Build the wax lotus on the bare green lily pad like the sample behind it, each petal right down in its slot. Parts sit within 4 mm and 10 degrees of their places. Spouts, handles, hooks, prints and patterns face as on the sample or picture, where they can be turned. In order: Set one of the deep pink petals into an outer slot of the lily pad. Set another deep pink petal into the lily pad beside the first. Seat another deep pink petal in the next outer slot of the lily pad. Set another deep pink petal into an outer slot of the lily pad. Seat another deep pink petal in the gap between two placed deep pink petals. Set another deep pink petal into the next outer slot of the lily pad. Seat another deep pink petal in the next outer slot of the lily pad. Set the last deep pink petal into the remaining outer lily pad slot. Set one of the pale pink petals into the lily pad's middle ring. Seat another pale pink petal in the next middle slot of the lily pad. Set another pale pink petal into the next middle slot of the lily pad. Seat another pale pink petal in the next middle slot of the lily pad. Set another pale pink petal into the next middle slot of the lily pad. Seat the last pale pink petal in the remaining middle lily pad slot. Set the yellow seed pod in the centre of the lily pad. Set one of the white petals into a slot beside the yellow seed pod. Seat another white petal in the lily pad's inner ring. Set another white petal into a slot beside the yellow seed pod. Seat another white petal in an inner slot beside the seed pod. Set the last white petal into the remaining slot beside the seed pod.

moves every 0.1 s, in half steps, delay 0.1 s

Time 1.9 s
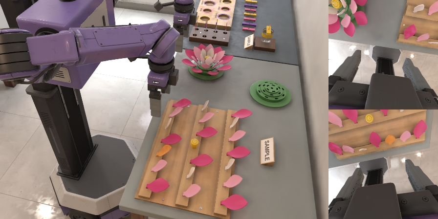C545 R499655416500600500474500404094e428585375 L518654495500600500474500403094e488573569

hold
B505500495
B518500482
B534499464
R508504494 L508504494 B548498450
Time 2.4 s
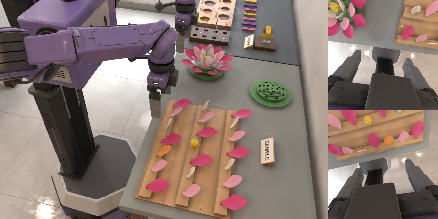C545 R500654413501600500471500404094e428585374 L520653491501600500471500404094e492573567

B555497444
R502504492 B554497446
R496500498 L498498498 B545498454
R492496504 B530499470
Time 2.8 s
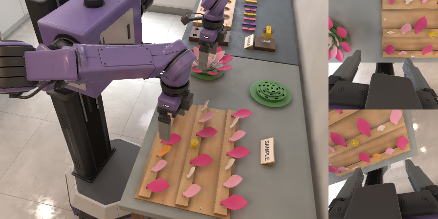C545 R508656392500600500457500410094e429585366 L541654466500600500457500410094e521573548

B513500486
R496494510 L494496510 B502500491
R496496508 B498500483
L498498504 B498500469
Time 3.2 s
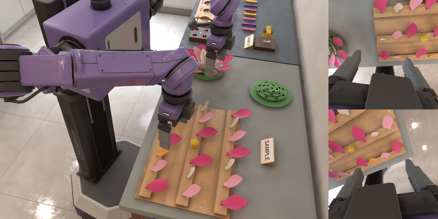C545 R508655387500600500452500412094e429585363 L544654459500600500453500412094e531573539

L500502494 B499500455
B499500444
R498500496 B499500435
R496498500 B498500428
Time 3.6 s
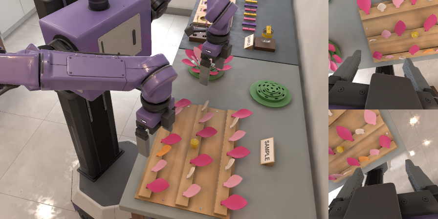C545 R494655379500600500441500419094e415584365 L539654446500600500441500419094e537573528

L498498502 B498500423
B498500419
B498500417
B498500417
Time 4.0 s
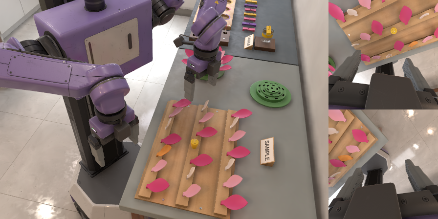C545 R469655370500600500425500434094e390585373 L528654426500600500425500434094e543573507

B498500420
B498500425
B498500432
B499500441
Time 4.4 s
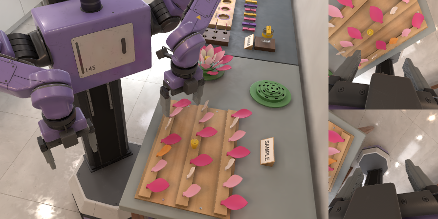C545 R442655367500600500412500452094e365585388 L512654408500600500412500452094e545573484

B499500452
R502500500 B499500463
B499500475
L502500502 B500500488
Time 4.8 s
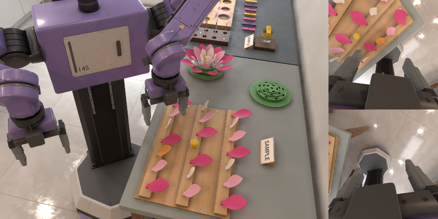C545 R427655368500600500407500464094e352585400 L501654400500600500407500464094e544573469

R504500500 L504500502
hold
hold
hold
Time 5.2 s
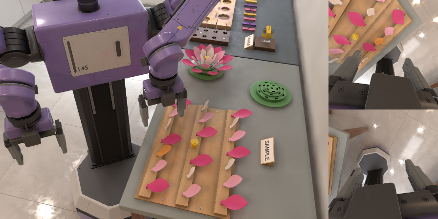C545 R426655368500600500406500465094e350584402 L501654399500600500406500465094e544573467

hold
hold
L500502498500498500500
L496506494500492500500e503508486
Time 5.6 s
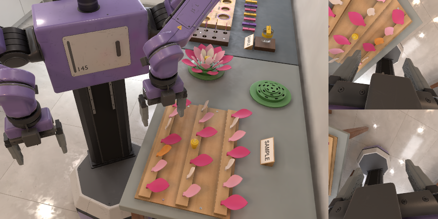C545 R426655368500600500406500465094e351584402 L501654399500600500406500465094e544573467

L491516484502482498500e507520470
L483524473502470498500e512534453
L478536463502458498500e515550437
L472542457502448500500e517562429
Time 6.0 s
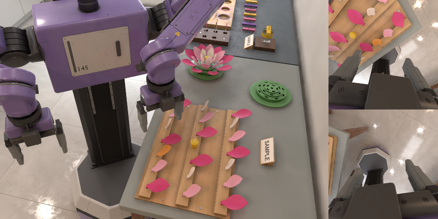C545 R426655368500600500406500465094e351585402 L499656396501600501411501454094e544576462

L468550452500438502500e520578425
L464552448500432504500e518588425
L464556448500428506500e517596431
L468554452500428506500e513596441
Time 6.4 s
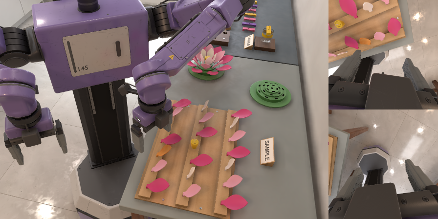C545 R426655368500600500406500465094e351584402 L493665388500600502434501425094e547588450

L474550459500432506500e510594450
L480544465500440506500e508580464
L487534473500452506500e507562476
L493524484500468504500e505540486
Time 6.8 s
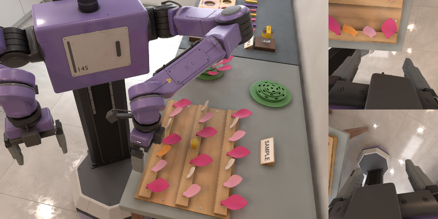C545 R426655368500600500406500465094e351585402 L489674381495600502469500405094e549604440

Le502520494
hold
hold
hold
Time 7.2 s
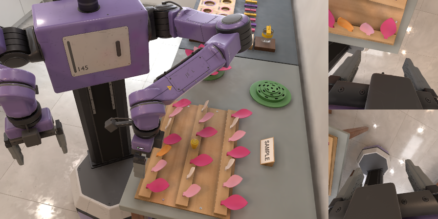C545 R426655368500600500406500465094e351584402 L488676379494600501479500402094e549609438

hold
L498512500500500500460
L494528498500500500460
L490554498500502500460
L486570497500504500461e495540484
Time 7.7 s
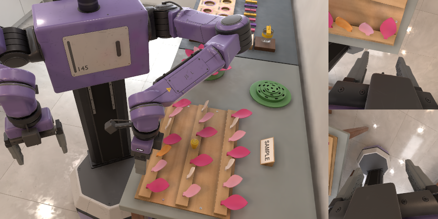C545 R426655368500600500406500465094e351585402 L488679379494600501479500402054e549610438

L488570497
L490552498
L496528498
hold
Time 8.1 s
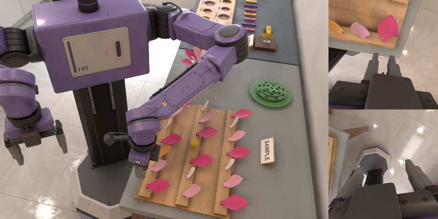C545 R426655368500600500406500465094e351585402 L486690378494600502477500403023e548616435

hold
hold
L500516500
L500534500
L502554500e500534494
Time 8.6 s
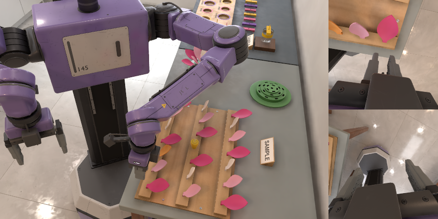C545 R426655368500600500406500465094e351585402 L486691378494600501477500403023e548617435

L502564500
L502564500
L500556500
L500540500
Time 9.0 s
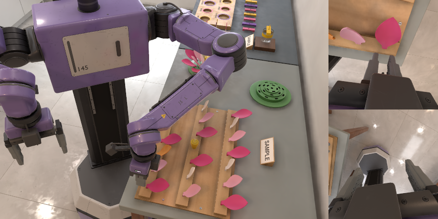C545 R426655368500600500406500465094e351584402 L486701378494600502477500403023e547622433

L500524500
L500512502
hold
hold
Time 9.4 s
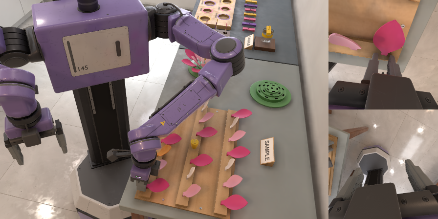C545 R426655368500600500406500465094e351584402 L486707378494600501477500403023e546625433

L500500500500500502484
hold
L500500500
hold
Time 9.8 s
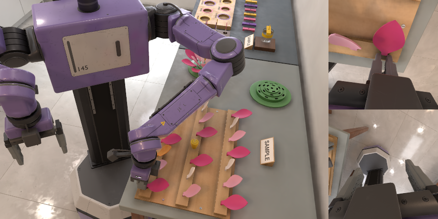C545 R426655368500600500406500465094e351584402 L486707378493600501477500403011e547625433

hold
L500500500500500500504
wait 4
L500490500
L500476500e502490502
L500450500e506480506
L500430500e506468508
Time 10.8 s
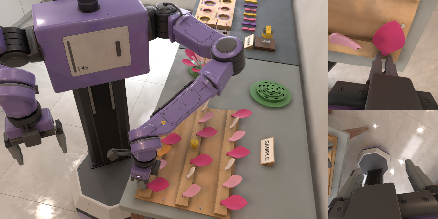C545 R426655368500600500406500465094e351584402 L486705378493600501477500403011e547624433

L502408502e506456510
L506396504500502498500e509448516
L531404516500504498500
L563426531500508498500
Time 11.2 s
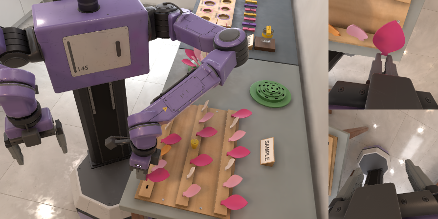C545 R426655368500600500406500465094e351584402 L486691379493600501477499403011e548617435

L602456549502516500500e570484579
L627476564502526498500e581504598
L643492573502538498500e585520614
L645498575500548496500e576526622
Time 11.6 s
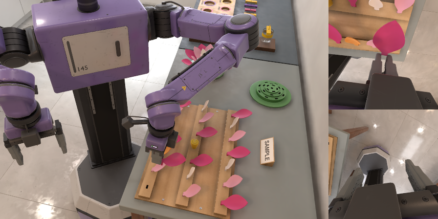C545 R426655368500600500406500465094e351585402 L500681385494600501469499405011e559613447

L644500579500556496500e564530625
L642502581500560496500e554530633
L642502585498562496500e540532634
L640504587498562496500e527536635
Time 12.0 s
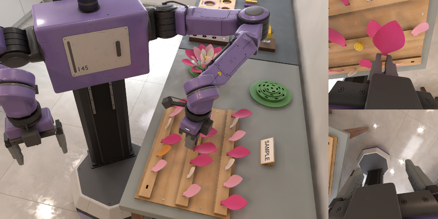C545 R426655368500600500406500465094e351585402 L525680398496600502441499419011e571618469

L638502591498562496500
L634502595500562496500
L629502598500560496500
L627502602498558496500
